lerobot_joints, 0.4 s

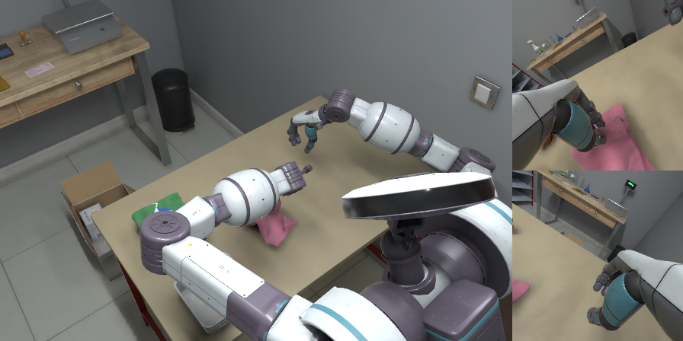R joints 68 55 -30 105 54 -73 29, 779 -355 168, 3 10 -99, 100 6 4, 35, tips 22 30 153, 30 86 154, 6 86 155. L joints 116 16 -105 104 47 -83 106, 705 -121 84, 2 -1 -100, -99 -17 -1, 5, tips 22 -40 154, 30 -66 156, 5 -67 156. Torso joints 438. Base. Camera -140 536 1307, 57 -42 -70, -63 -77 -5
{"right_j1.pos": 67.8, "right_j2.pos": 55.2, "right_j3.pos": -30.3, "right_j4.pos": 104.6, "right_j5.pos": 54.0, "right_j6.pos": -73.3, "right_j7.pos": 29.2, "right_grip.pos": 30, "right_thumb_x.pos": 21.7, "right_thumb_y.pos": 30.0, "right_thumb_z.pos": 153.0, "right_index_x.pos": 29.7, "right_index_y.pos": 86.0, "right_index_z.pos": 154.4, "right_middle_x.pos": 6.0, "right_middle_y.pos": 85.7, "right_middle_z.pos": 154.5, "left_j1.pos": 116.0, "left_j2.pos": 15.7, "left_j3.pos": -105.2, "left_j4.pos": 104.0, "left_j5.pos": 47.3, "left_j6.pos": -83.2, "left_j7.pos": 106.4, "left_grip.pos": 5, "left_thumb_x.pos": 21.7, "left_thumb_y.pos": -40.4, "left_thumb_z.pos": 154.3, "left_index_x.pos": 30.2, "left_index_y.pos": -65.9, "left_index_z.pos": 155.7, "left_middle_x.pos": 5.3, "left_middle_y.pos": -66.6, "left_middle_z.pos": 155.8, "t1.pos": 438.2, "forward.pos": 0.0, "left.pos": 0.0, "turn_left.pos": 0.0}

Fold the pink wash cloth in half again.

{"right_j1.pos": 68.0, "right_j2.pos": 55.2, "right_j3.pos": -30.3, "right_j4.pos": 104.7, "right_j5.pos": 54.1, "right_j6.pos": -73.4, "right_j7.pos": 29.2, "right_grip.pos": 30, "right_thumb_x.pos": 21.6, "right_thumb_y.pos": 29.7, "right_thumb_z.pos": 153.0, "right_index_x.pos": 29.9, "right_index_y.pos": 86.3, "right_index_z.pos": 154.4, "right_middle_x.pos": 6.0, "right_middle_y.pos": 85.8, "right_middle_z.pos": 154.5, "left_j1.pos": 114.7, "left_j2.pos": 15.2, "left_j3.pos": -106.9, "left_j4.pos": 102.9, "left_j5.pos": 45.6, "left_j6.pos": -81.8, "left_j7.pos": 107.5, "left_grip.pos": 41, "left_thumb_x.pos": 21.2, "left_thumb_y.pos": -23.3, "left_thumb_z.pos": 153.2, "left_index_x.pos": 29.7, "left_index_y.pos": -92.3, "left_index_z.pos": 154.5, "left_middle_x.pos": 5.7, "left_middle_y.pos": -92.0, "left_middle_z.pos": 153.6, "t1.pos": 437.1, "forward.pos": 0.0, "left.pos": 0.0, "turn_left.pos": 0.0}
